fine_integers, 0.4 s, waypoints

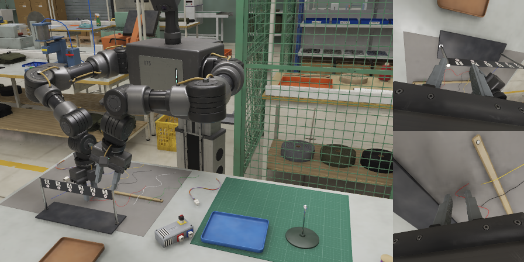R 465 -85 826, 2 3 -100, -100 9 -2, 25. L 531 99 972, 9 -30 -95, 27 -91 31, 44. Base. Camera 1154 894 1537, -75 -54 -38, -58 82 -3
46525,-8467,82561,-21001,22887,57,2500,53099,9872,97194,28020,4036,637,4445,0,0,0

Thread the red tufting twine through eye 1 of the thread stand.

46518,-8434,81194,-20980,22917,38,2500,53137,9884,97201,28013,4155,658,4445,0,0,1
